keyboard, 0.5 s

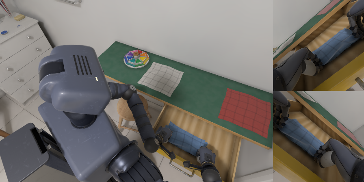R 303 899 216, 1 99 17, 39 -16 91, 0, tips 15 36 124, 21 49 125, 4 48 125, -13 50 122, -28 52 109. L 141 897 311, 14 99 8, -61 15 -78, 0, tips 14 -38 124, 21 -52 126, 4 -55 125, -13 -50 122, -28 -52 109. Base. Camera 1643, -4 80 60, 100 5 0

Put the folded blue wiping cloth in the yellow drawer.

R> z25 thumb 0 -10 1 index 0 14 0 middle 0 13 0 ring 1 10 -1 little 1 10 -1 L> z24 thumb 0 10 1 index 0 -11 0 middle 0 -7 1 ring 1 -10 -1 little 1 -13 -1
